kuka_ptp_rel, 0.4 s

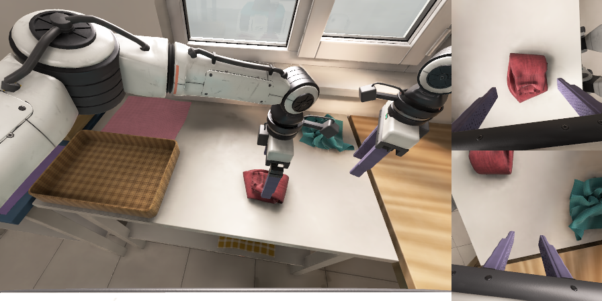R joints 98 68 -103 108 91 -84 -21, 427 -350 882, 0 0 -100, 86 -50 0, 52. L joints 97 -11 -109 71 103 -73 -21, 423 -116 846, 0 0 -100, -98 17 0, 128. Torso joints 335. Base. Head 0 52. Camera 145 0 1297, 61 0 -79, 0 -100 0

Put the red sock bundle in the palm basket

R: PTP_REL {A1 -0.08, A2 -0.01, A3 -0.05, A4 -0.03, A5 -0.06, A6 0.09, A7 -0.01}
L: PTP_REL {A1 -4.63, A2 -1.77, A3 -2.76, A4 -2.56, A5 -2.77, A6 3.00, A7 0.04}
